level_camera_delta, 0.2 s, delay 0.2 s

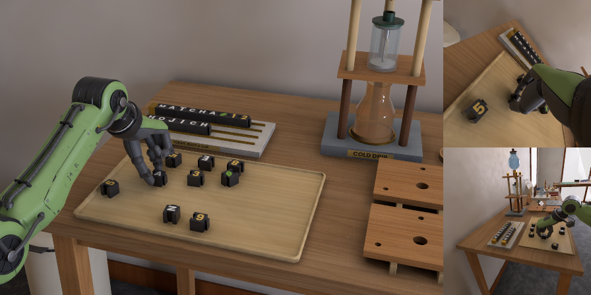R -129 571 924, 23 97 -8, 33 0 94, 11, tips 15 28 124, 16 63 125, 6 43 73, -10 40 65. Base. Camera 596, 0 49 87, 100 0 0

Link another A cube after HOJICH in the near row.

R502481502500501500489t501518495i502485495m500500495r500500496 B500500500
